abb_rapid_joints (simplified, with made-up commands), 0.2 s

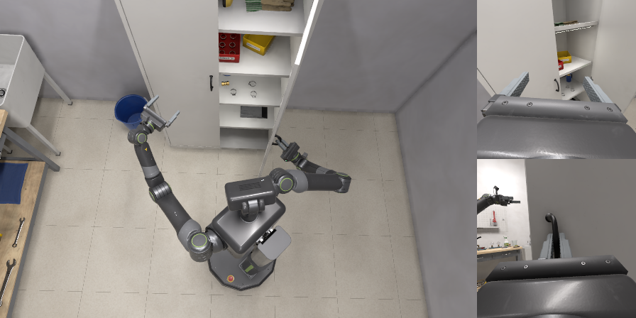R joints -50 53 104 -141 -68 9, 267 -479 1054, 87 16 46, 18 -98 1, 12. L joints 72 5 70 -104 71 133, 678 -78 1372, 23 -97 -9, -96 -21 -19, 110. Torso joints 781. Camera -83 275 2737, 23 -28 -93, -69 -72 5
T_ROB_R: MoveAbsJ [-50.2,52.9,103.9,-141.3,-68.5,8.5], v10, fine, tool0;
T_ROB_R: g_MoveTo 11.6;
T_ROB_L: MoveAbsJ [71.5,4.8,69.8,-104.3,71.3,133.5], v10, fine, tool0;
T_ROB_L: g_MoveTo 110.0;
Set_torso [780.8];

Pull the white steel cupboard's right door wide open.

T_ROB_R: MoveAbsJ [-54.2,57.6,95.4,-143.0,-80.8,17.3], v300, fine, tool0;
T_ROB_R: g_MoveTo 0.4;
T_ROB_L: MoveAbsJ [71.5,4.9,69.9,-104.3,71.3,133.5], v10, fine, tool0;
